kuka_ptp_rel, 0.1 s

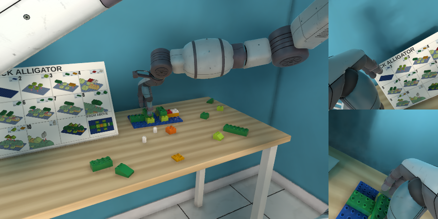R joints 59 23 -74 83 16 -71 78, 754 -22 804, 4 0 -100, 98 -21 4, 74, tips 21 11 153, 29 105 155, 5 105 154. L joints 33 53 -3 112 50 -89 20, 637 451 1134, 0 0 -100, -100 0 0, 119, tips 21 14 152, 30 -130 154, 6 -130 154. Torso joints 561. Base. Camera -151 461 1199, 78 -50 -37, -53 -85 1

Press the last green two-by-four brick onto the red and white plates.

R: PTP_REL {A1 -0.39, A2 -0.61, A3 -0.11, A4 1.60, A5 -0.69, A6 -1.62, A7 0.52}
R: GRIP(81.2)
L: PTP_REL {A1 -0.02, A2 0.00, A3 0.02, A4 -0.08, A5 0.02, A6 0.05, A7 -0.06}
